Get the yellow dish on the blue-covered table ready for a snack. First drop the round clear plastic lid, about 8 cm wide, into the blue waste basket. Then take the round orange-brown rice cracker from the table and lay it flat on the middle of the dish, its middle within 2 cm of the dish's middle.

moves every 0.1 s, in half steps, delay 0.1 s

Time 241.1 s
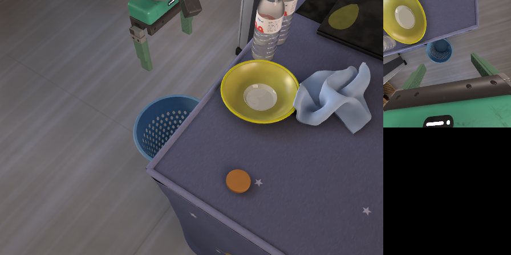C559 R485627375501600496439497420110e397567382

hold
R507502501498498496500
R519508503496496491500
R544518508491492484500
R573530513489488479500
R587534518487486473500
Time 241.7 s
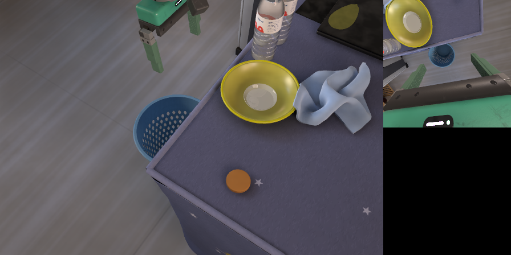C559 R496632377515598490445500416110e400569383

R586532519485484469493
R586532519483484468500
R593534520483484468485
R593538520484484467500
R580540517484484467481e523530534
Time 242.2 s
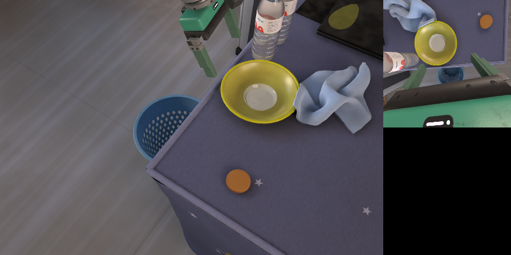C559 R518640381540590481456501410095e408575388

R572552512487488473500e530530537
R571568510491492482500e550524533
R560568504495496489500e554518527
R535556501497498493500
R514536498
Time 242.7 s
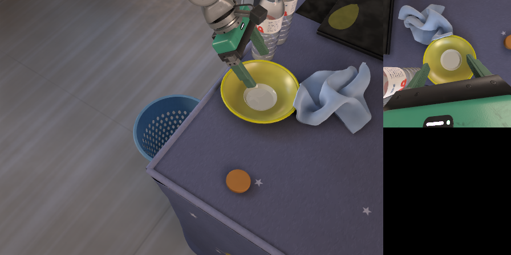C559 R533656383554582479463500407090e420580396

R506518498
hold
hold
R499500498
hold
hold
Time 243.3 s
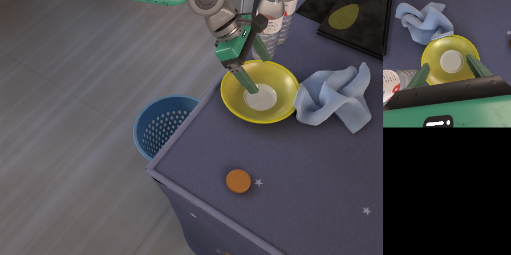C559 R534658383554581478463500407090e421581397

R501514497500498500500
R503534492
R505550487499500498500
R508560488499500498500
R507556491
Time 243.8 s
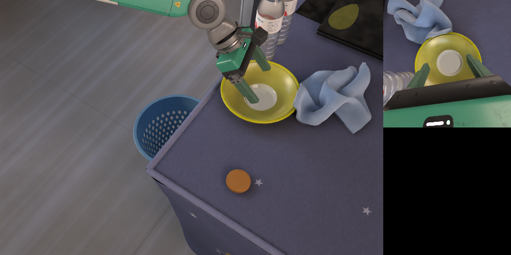C559 R535668381555581479464500407090e426581398

R506542493
R503526497
R502516499
hold
hold
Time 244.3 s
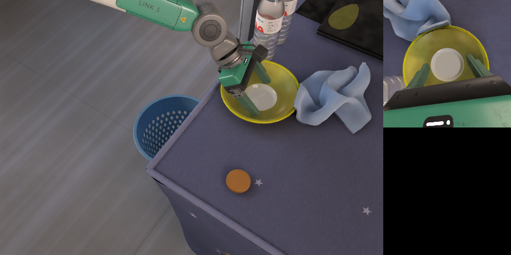C559 R536675380555581479464500407090e431581400

R500500500500500500484
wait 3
R500500500500500500494
hold
hold
R498488501
R493474503
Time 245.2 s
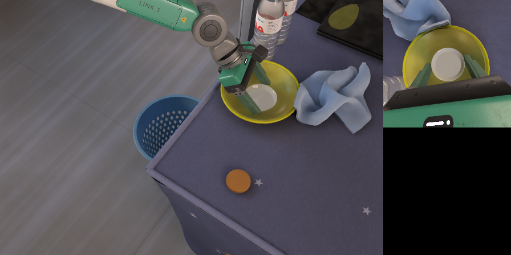C559 R536674380555581479464500407079e431581400

R474452515
R453438528
R431446542502502504500e402518510
R420466548502502506500e408516518
R414484553502502506500e413510519
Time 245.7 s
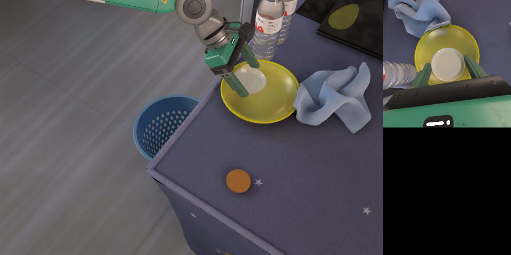C559 R522661388554582478463500407079e409584401

R411498552502502506500e417502515
R409514552503502507500e425498513
R414528553e435496511
R420546548502500506500e448498515
R428562540
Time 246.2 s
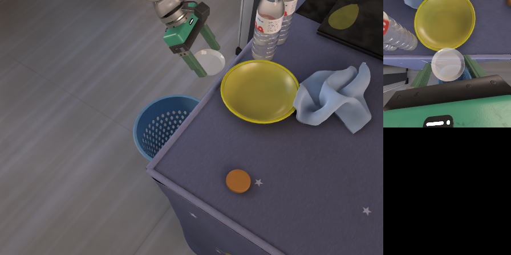C559 R502664400550584479462500408079e390584405

R442578532502502504500
R453590528e494514533
R463594522e505520539
R466596518501500502500e514522540
R469598515e524524542
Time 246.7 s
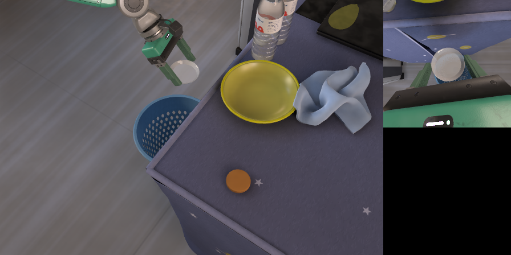C559 R487689408548585479461500408079e389588414

R472598516e531526548
R473598513e538526556
R473594513e546526563
R479578511e548522558
R482560509e545516551
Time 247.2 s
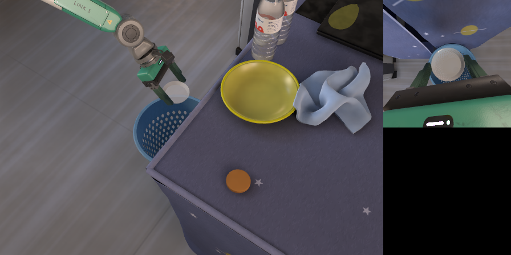C559 R481712411548585479461500408079e400595429

R487540505e535510538
R492522506e523504523
R496510502e510502509
Re503500503
hold
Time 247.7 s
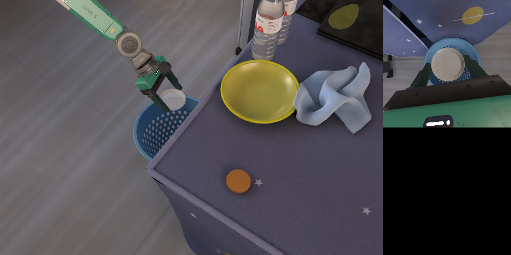C559 R479720412548585479461500408079e406597434

hold
hold
R500508500e500508500
R500522500e500522500
R500536500e500536500
R500548500e509544505
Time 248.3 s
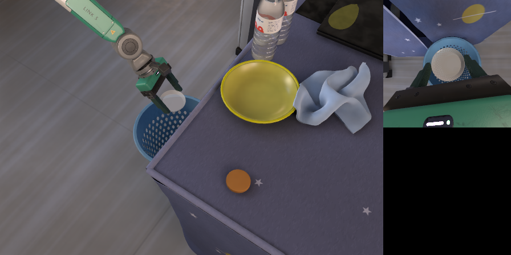C559 R479723412548585479461500408079e406601435

R500554500e518546512
R503548501e511544506
R500544500e505542502
R498542496e500542500
R500540500e497542499
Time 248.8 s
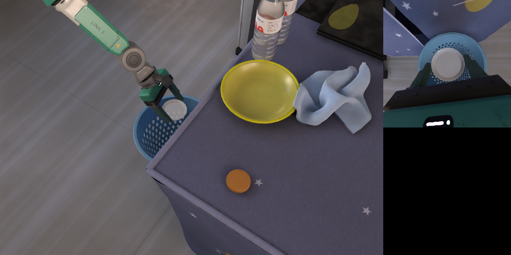C559 R479738412548585479461499408079e409613436

R501540502e497542497
R500540500e499542498
R499540498e497542497
R500530500e479540487
Re479524487
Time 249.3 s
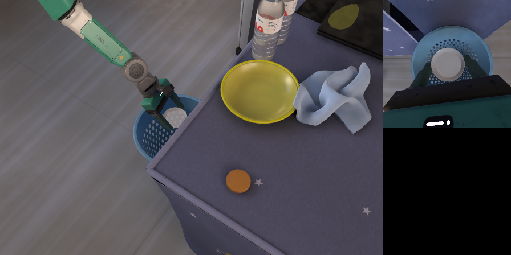C559 R479748412548585479461499408079e407624435

R498504501
hold
hold
hold
R499500498500500500517
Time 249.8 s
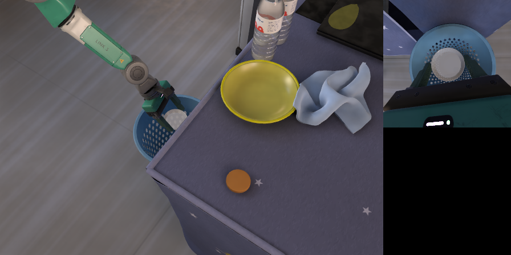C559 R479748413548585479461500408079e406624435

hold
hold
hold
hold
hold
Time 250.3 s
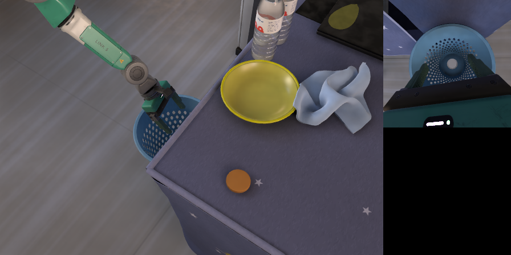C559 R479748412548585479461500408096e406624434

hold
R499498498
R501484491500502500500
R502464484500504500500
R501436471500506500500e437482446
